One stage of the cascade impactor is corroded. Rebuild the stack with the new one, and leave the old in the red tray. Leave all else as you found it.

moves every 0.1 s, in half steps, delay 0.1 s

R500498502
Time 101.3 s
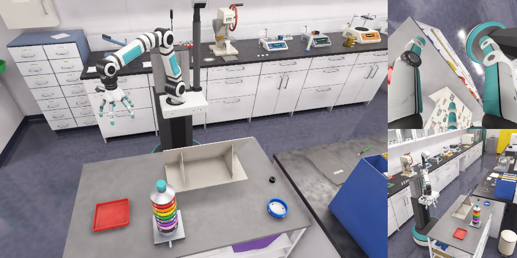C540 R398669489500600500597500524158t500410647i585472647m553573647r447573647l415472647e456598572

R500496500
R500490500e500492500
R500482502e500482500
R500474502e500472500
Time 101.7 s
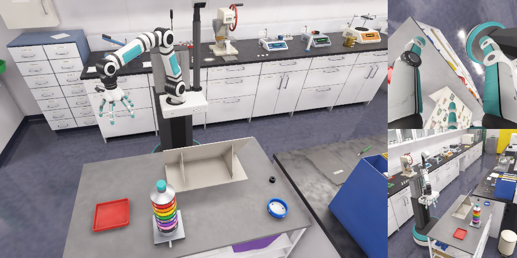C540 R398667489500600500597500524158t500410647i585472647m553573647r447573647l415472647e456596572

R500468502e500466500
R500460500e500460500
R500452500e500458500
R500446502e500458500
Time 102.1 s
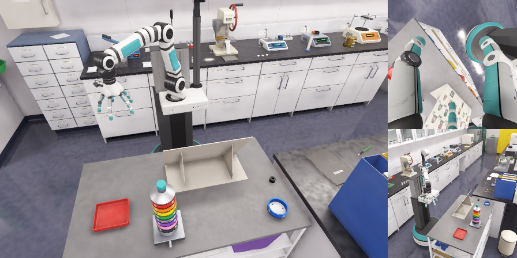C540 R398659489500600500597500524158t500410647i585472647m553573647r447573647l415472647e456588572

R500448502e500458502
R500454502e500458500
R500460502e500458500
R500460502e500458500
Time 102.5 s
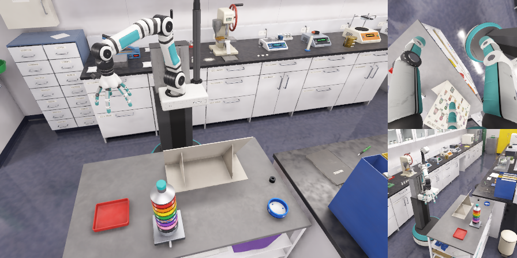C540 R398648489500600500597500524158t500410647i585472647m553573647r447573647l415472647e457579572

R500456502e500458500
R500454502e500458500
R500458502e500458500
R500458500e500458500
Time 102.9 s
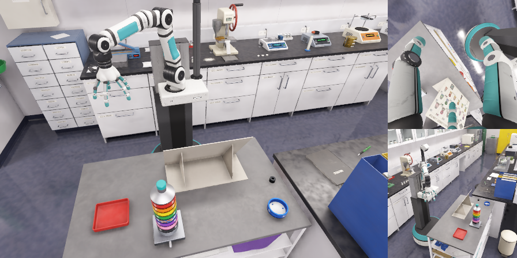C540 R398639489500600500597500524158t500410647i585472647m553573647r447573647l415472647e457570572

R500458500e500458500
R500456502e500458500
R500458502e500458500
R499456502e500458500
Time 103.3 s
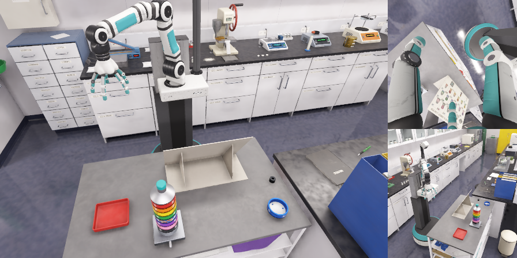C540 R398630489500600500597500524158t500410647i585472647m553573647r447573647l415472647e457561572

R499458502e500458500
R500458502e500458500
R500460502e500458500
R500458500e500458500
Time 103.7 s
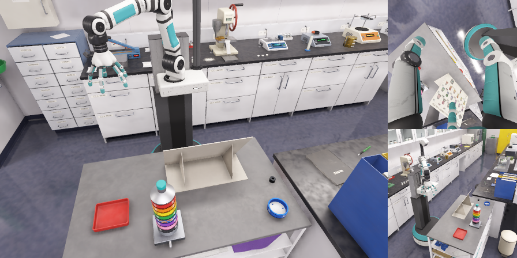C540 R398621489500600500597500524158t500410647i585472647m553573647r447573647l415472647e457551572

R500456500e500458500
R500456502e500458500
R500456502e500458500
R500458502e500458500
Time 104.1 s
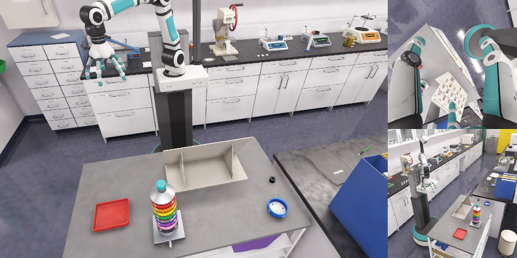C540 R398612489500600500597500524158t500410647i585472647m553573647r447573647l415472647e457542572

R500458502e500458500
R500458502e500458500
R500458502e500458500
R500456502e500458500
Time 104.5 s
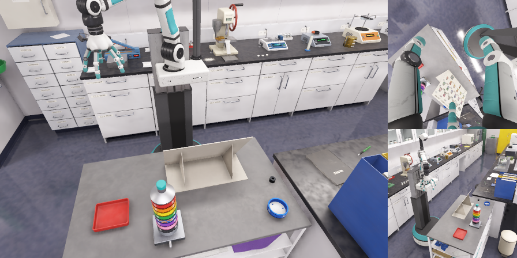C540 R398603489500600500597500524158t500410647i585472647m553573647r447573647l415472647e457533572

R500458502e500458500
R500466502e500458500
R500474502e500464498
R500482500e500478498
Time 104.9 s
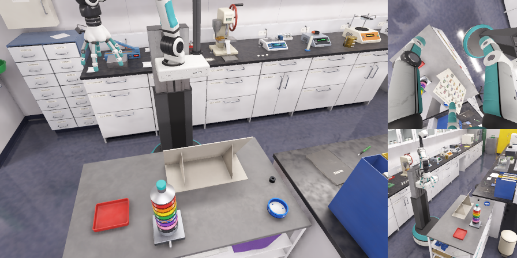C540 R398596489500600500597500524158t500410647i585472647m553573647r447573647l415472647e457524572

R500490500e500492500
hold
hold
B501499500
B507493500
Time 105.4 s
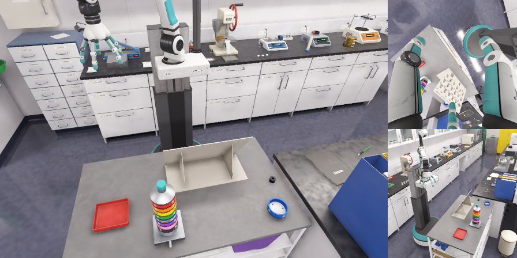C540 R398595489500600500597500524158t500410647i585472647m553573647r447573647l415472647e456523572

R498498500 B518483500
B529472500
B536465499
B540460499
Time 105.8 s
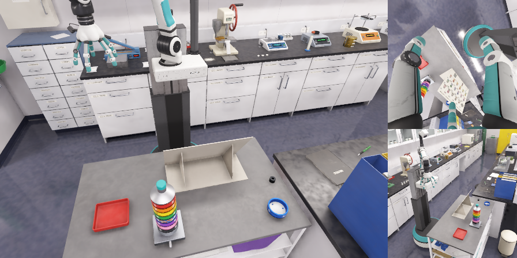C540 R390594476500600500597500524158t500410647i585472647m553573647r447573647l415472647e448524558

B542459500
B540462500
B534467500
B525475500
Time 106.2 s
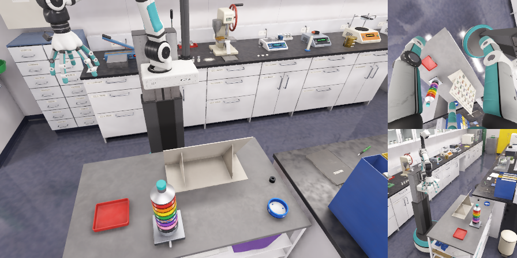C540 R377595455500600500597500523158t500410647i585472647m553573647r447573647l415472647e436524538

B515485500
hold
hold
hold
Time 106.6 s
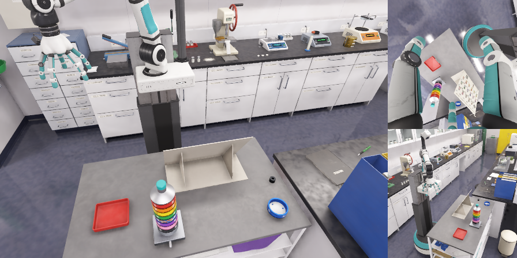C540 R375594452500600500597500523158t500410647i585472647m553573647r447573647l415472647e434523534

hold
hold
hold
hold
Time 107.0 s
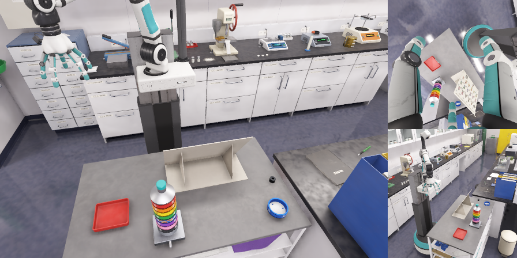C540 R375595451500600500597500523158t500410647i585472647m553573647r447573647l415472647e434524534

hold
R513504493t500501500i499500500m499499500r501499500l501500500
R524512480t500504500i496501500m497496500r503496500l504501500
R542520461498500500500t500505500i495502500l504502500
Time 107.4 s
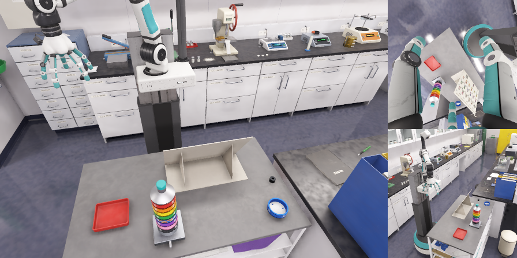C540 R378596449500600500597500523158t500412647i584473647m552571647r448571647l416473647e434524533

R557526447t500504500m497497500r503497500l504502500
R567532438498500499500t500503500i496501500m498497500r502497500l504501500
R573536435t500503500i497501500m498497500r502497500l504501500
R574536432496500499500t500503500
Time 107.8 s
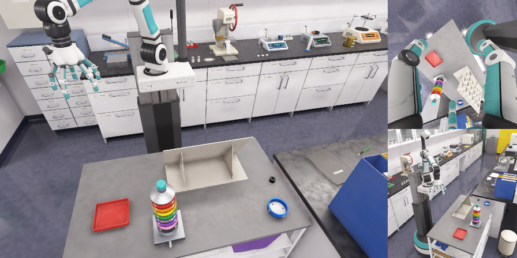C540 R391603436500600499597500523149t500417647i578474647m548566647r452566647l422475647e434525528

R576536432t500507501i488504502m493490502r507490502l511504502
R574536432t500499500i500500499m500500499r500500499l500500499
R574536432498500499500t500502501i496501501m497496501r503496501l504501501
R574536432t500498499i505498499m503504499r497504499l495498499
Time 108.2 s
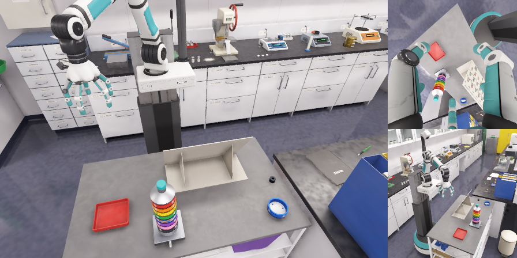C540 R408611421500600498597500523141t500419647i574476647m545563647r455563647l426476647e435528518

R574534432496500499500i503499499
R574534432l497499499
R574536434
R573536435
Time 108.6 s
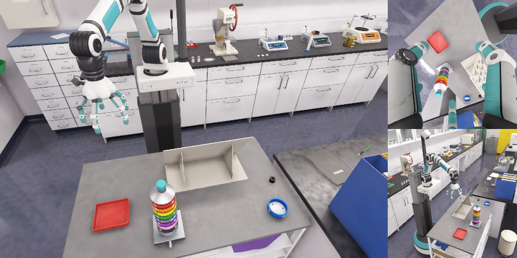C540 R425619406500600497597501523145t500419647i576475647m547565647r453565647l423475647e438533506

R572536433
R574536432
R574536432
R574534432
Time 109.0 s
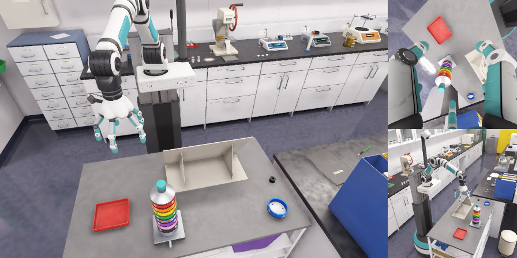C540 R441627390500600497597501523145t500419646i577475646m547565647r453565647l423475647e443542492

R572536433
R573538435
R573540435
R569540438
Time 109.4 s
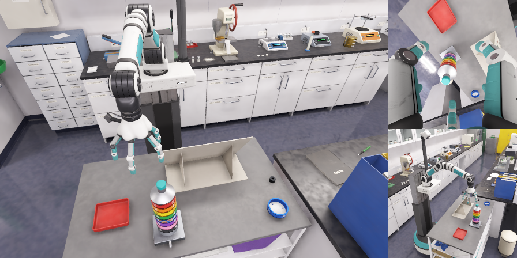C540 R457636375500600497597501523145t500419646i577475646m547565647r453565647l423475647e449556478

R562542442
R550542453
R537538466
R520528481
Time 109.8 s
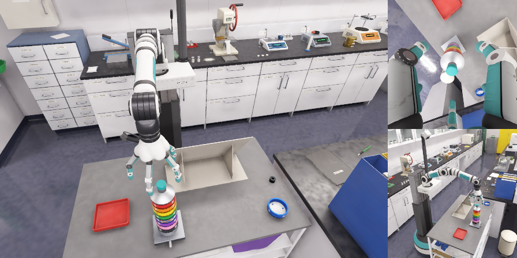C540 R469645365500600497597501523145t500419646i577475646m547565647r453565647l423475647e455575468

R508520492
R502510500
hold
hold
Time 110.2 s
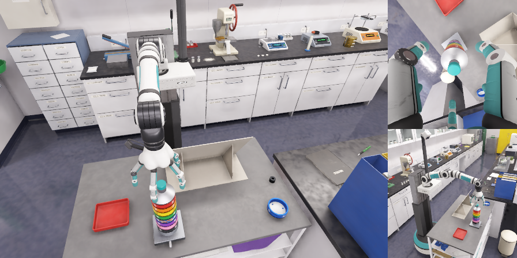C540 R470648363500600496597500523145t500419646i577475646m547565647r453565647l423475647e456578467

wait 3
R495496505
hold
R497496505
hold
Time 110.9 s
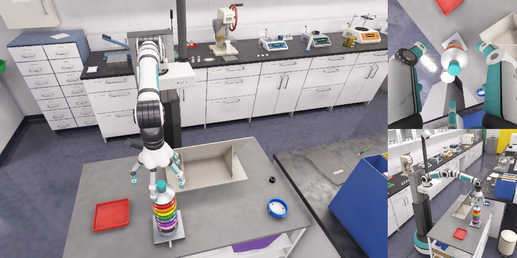C540 R470648363501600496597500523145t500419646i577475646m547565647r453565647l423475647e455577467

hold
R499512504t500506500i496501500m499498500r501498500l503501500
R499528504t500509500i493503500m497495500r503495500l506502500
R499540504t500512500i490503500m495493500r505493500l509503500
R499546504t500509500i490504500m494491500r506491500l510504500
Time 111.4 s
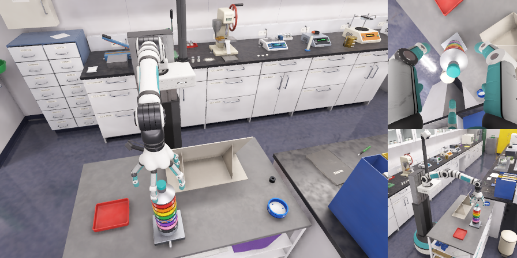C540 R470652364500600496597500523136t500426647i572477646m545562647r455562647l427476647e456578467

R499552506t500506500i489504500m493491500r507491500l511504500
R499552504t500504500i489504500m493491500r507491500l511504500
R499552504t500504500i489503500m493492500r507492500l511503500
R499550502t500505500i489503500m493491500r507491500l511503500
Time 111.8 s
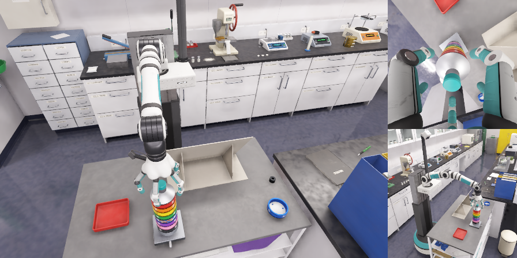C540 R470664364500600496597500523113t500434647i559481646m538551647r462551647l440481647e456581466

R499546502t500507500i489503500m493491500r507491500l511504500
R499538502t500508500i489504500m493491500r507491500l511504500
R499528504t500509500i490504500m493491500r507491500l511504500
R499518502t500509500i501500500m497496500r503496500l501500500
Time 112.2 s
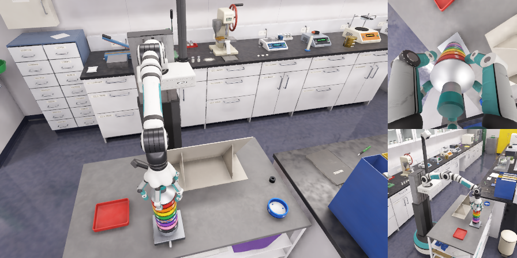C540 R470673364500600496597500523091t500442647i549484647m530541647r470541647l451485647e456584465

Rt500510500m500499500r500499500
Rt500501500i498500499m499498499r501498499l502500499
Rt500512498i478507495m487482494r512482494l521507495
R499500502t500525492i461512485m476467484r523467484l538512485
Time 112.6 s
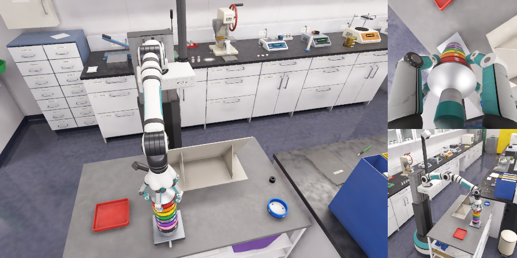C540 R471675364500600496597500523085t500447647i550484646m529541647r471540647l452485647e456585464

R499498502t500536487i451516476m471459475r529459475l548515476
R499488502r529461475
R497476503
R497456503
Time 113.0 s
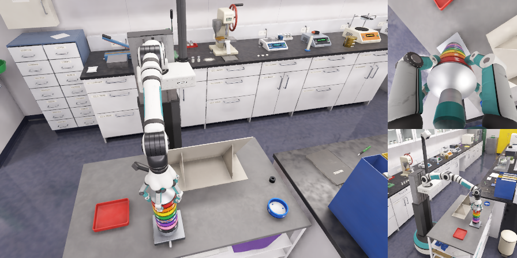C540 R471675364500600496597500523081t500449646i548485646m527539646r473538646l454485646e456584465

R494442508498502499500r529462476l546516477
R487444522
R474458537500504500500
R460476555500508500500
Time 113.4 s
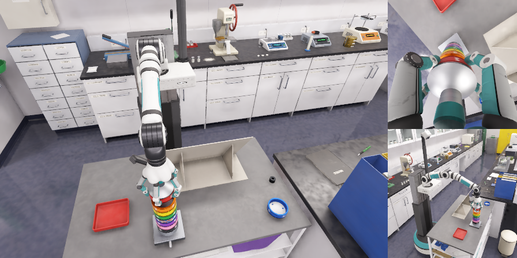C540 R469666367501600495597500522081t500449646i548485646m527539646r473538646l454485646e454573469

R449492570500510500500
R443510580500510500500
R441526580500510500500
R445544577502510500500
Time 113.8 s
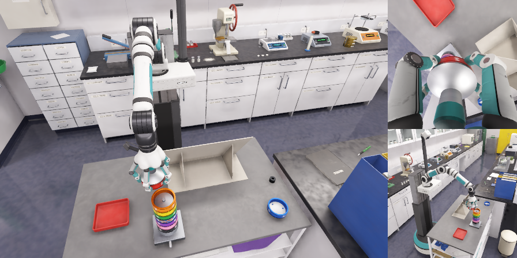C540 R458667382501600495599500515081t500449646i548485646m528539646r473538646l454485646e449558477

R449554570502510500500
R454566565500508502500
R459572560500508502500
R464578554500506500500
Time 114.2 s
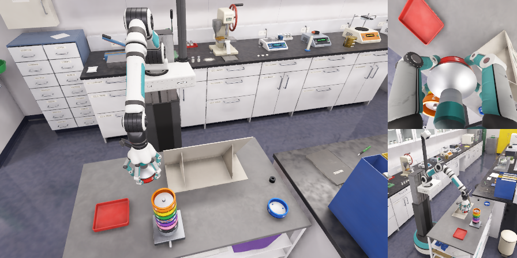C540 R447681396500600495600500508081t500449646i548485646m528539646r473538646l454485646e445555479

R468582547500506500500
R475590539
R479592530500504500500
R485592522500504500500
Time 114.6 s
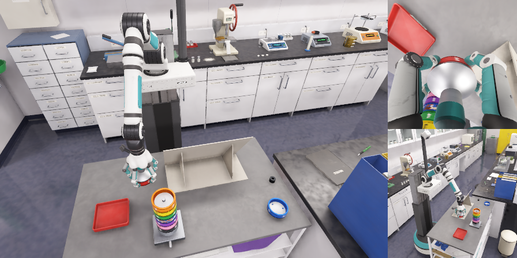C540 R441701405500600496600500505081t500449646i548485646m528539646r473538646l454485646e442563474

R490586517
R495574512
R496558507
R497538505500502500500
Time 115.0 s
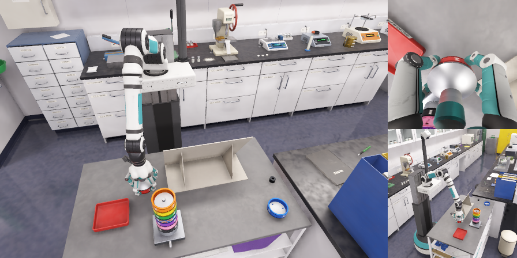C540 R439720408500600496600500503081t500449646i548486646m528539646r473538646l454486646e441574468

R499520502
R500506502
hold
hold
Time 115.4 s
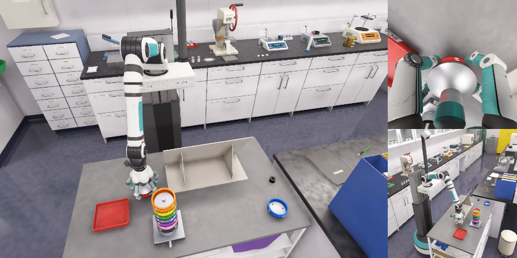C540 R439726408500600496600500502081t500449646i548486646m528539646r473538646l454486646e441577466

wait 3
Ri452514476r530462476
hold
hold
R502504500
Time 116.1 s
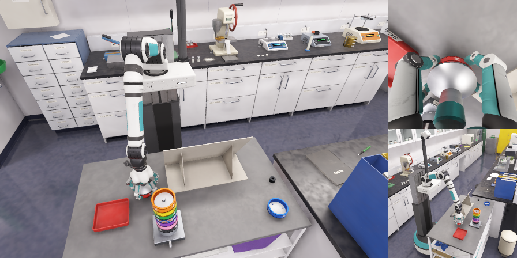C540 R439725408500600496600500502081t500449646i548485646m528538646r474538646l454486646e441577466

R502516500
R502520500
R500514500
R500510502
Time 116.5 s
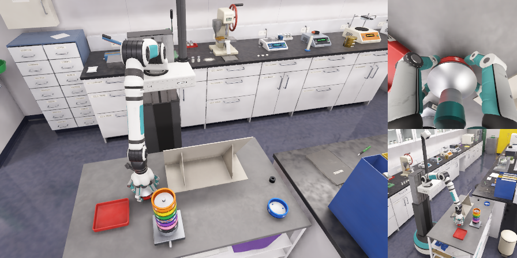C540 R439730407500600496600500502081t500449646i548485646m528538646r474538646l454486646e441581465

R499508502
hold
hold
R499502502t500527492i462512486m477468485r523470485l536511486
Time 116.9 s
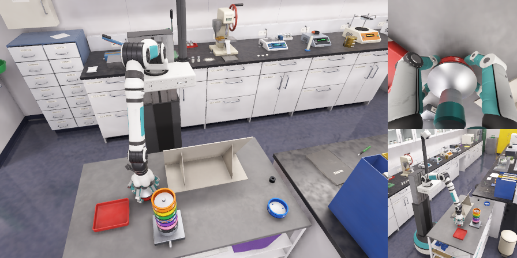C540 R439731408500600496600500502081t500449646i548485646m528538646r474538646l454486646e441582464

R499498502498498500500t500509498i486504497m491488497r509489497l513504497
Rt500499500i500500501m500500501r500500501l500500501
Rr500501500l499500500
R499498502i500499500m501500500
R499494502t500499500i500500499m500500499r500500499l500500499
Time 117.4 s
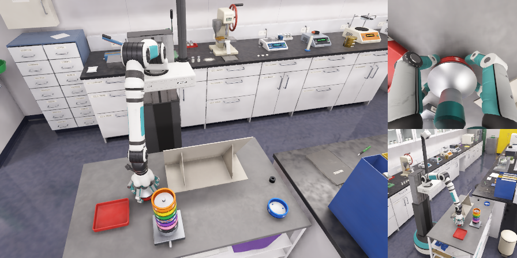C540 R439731408500600496600500503086t500447646i550485647m529540647r472540647l452485647e441582465

R500480502t500498500i502499499m501501499r499501499l498499499
R500460502t500493500i505498500m505506499r495506500l493497500
R499432502t500491500i510496500m507510500r491511500l489496500
R499410502t500489500i510496500m508511500r491511500l488496500
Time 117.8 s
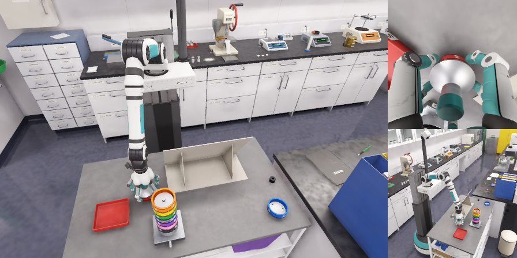C540 R439725408500600495600500503094t500443646i553484646m532544646r470544646l448484646e441575467

R499396502t500489500i511496500m507510500r492510500l489496500
R500390500t500489500i510496500m506509500r493509500l490496500
R502386491t500489500i511496500m506509500r493509500l490496500
R506388482502498500500t500489500i511496500m507509500r493509500l489496500
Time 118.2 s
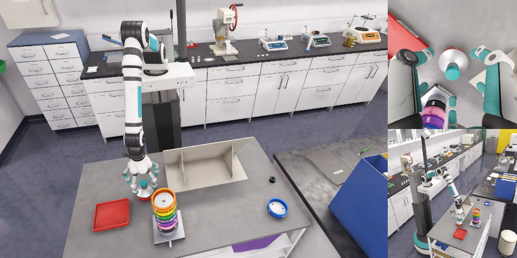C540 R439703407500600495600500503124t500429646i566479647m540556647r460556647l434479647e442559476

R508392467502496500500t500490500i509497500m506508500r494508500l490497500
R511398454502494500500t500494500
R516406440500494500500t500499500m502503500
R520414429500492500500t500501500
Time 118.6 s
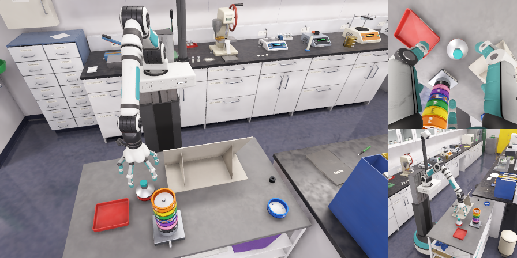C540 R442680399500600495600500506146t500418646i576475647m547564647r453565647l424475647e443553481

R528422423500490500500
R536434421500490500500
R549450422500490500500
R562466425500490500500
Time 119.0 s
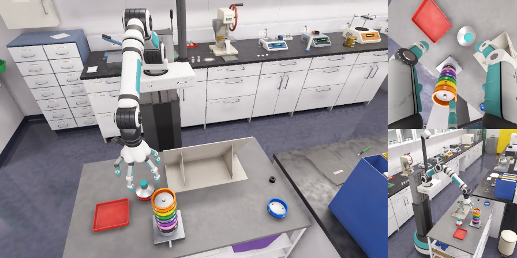C540 R449664382500600496599501513146t500419646i576475647m548565647r453565647l423475647e447559476

R574486432500490500500
R578504442500490498500
R569520454500490498500
R550528467500492500500
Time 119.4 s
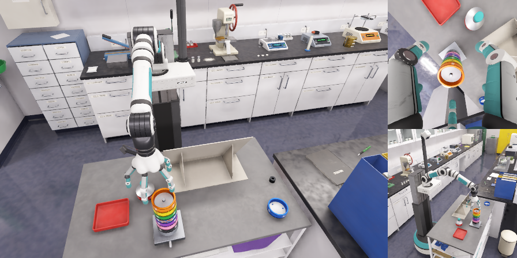C540 R465663368500600497598500521146t500419646i576475647m548565647r453565647l423475647e454576467

R527528483
R511522493
hold
R499502502
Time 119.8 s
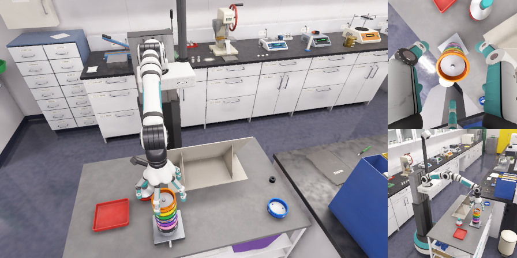C540 R471669364500600497597501523146t500419646i576475647m548565647r453565647l423475647e456584465

hold
hold
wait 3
R497498503
hold
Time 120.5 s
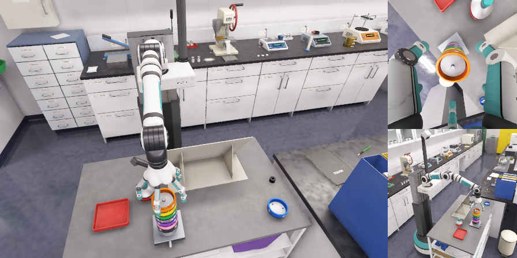C540 R471669364500600497597501523146t500419646i576475647m548565647r453565647l423475647e456583465

hold
hold
R499510504t500504500i497501500m498498500r501498500l503501500
R499524504t500508500i493502500m496495500r503495500l506502500
R497536503t500511500i490503500m494492500r505492500l509503500
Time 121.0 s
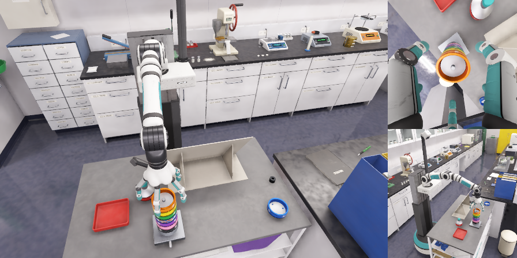C540 R470671364500600497597501523143t500421646i575476647m547564647r453564647l425476647e456584465

R497542503t500510500i489503500m494491500r506491500l511503500
R497548503t500507500i489504500m494491500r507491500l511503500
R497550503t500505500i489504500m493491500r507491500l511504500
R497548503t500504500i489504500m493491500r507491500l511504500
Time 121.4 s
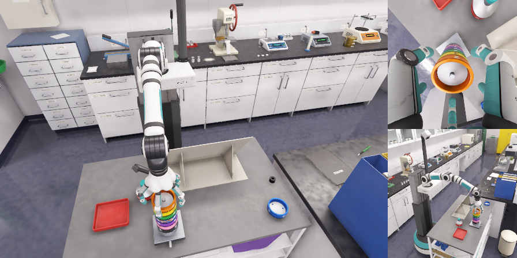C540 R470681364500600497597501523119t500432646i562480647m540554647r461554647l437479647e456589463

R499548502t500505500i489503500m493491500r507491500l511504500
R499542502t500507500i489503500m493491500r507491500l511504500
R499536504t500508500i489504500m493490500r507490500l511504500
R499526502t500509500i490504500m493490500r507490500l511503500
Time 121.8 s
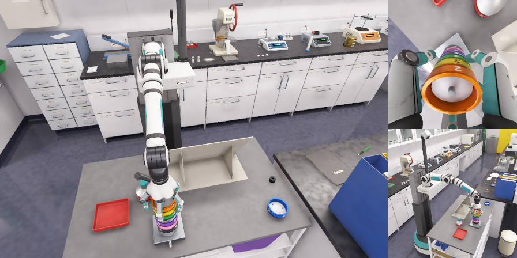C540 R470691364500600497597500523097t500439646i550484647m531544647r469544647l450484647e456595462

R499516502t500509500i500501500m497496500r500499500l500499500
Rt500510500i500499500m501500500l500499500
R497504503t500511500
Rt500506499i489503498m493490497r508489497l512504498
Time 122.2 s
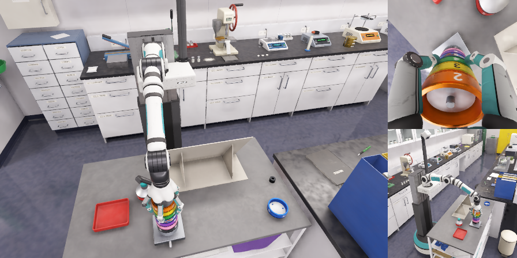C540 R470694364500600497597501523087t500449647i549484647m530541647r470542647l450484647e456597462

Rt500517495i470510490m480473489r520473489l530510490
Rt500530489i455515479m471460477r529460478l544515480
R499488502t500534487i453517475m469458474r531459474l546516476
R497476503t500533487i453517476m470459475r530460475l546516477
